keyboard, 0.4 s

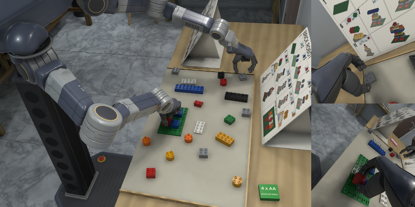R -40 932 942, 0 100 0, 26 0 97, 25, tips 15 26 124, 24 66 125, 6 66 125, -10 43 56, -22 42 51. L 311 915 1211, 0 100 0, -100 0 -3, 43, tips 15 -18 124, 24 -76 126, 6 -76 125, -10 -41 66, -21 -39 60. Base. Camera 976, -6 67 74, 100 9 0

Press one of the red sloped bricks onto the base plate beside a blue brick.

R> x15 L> d2 f3 w2 q1 x1
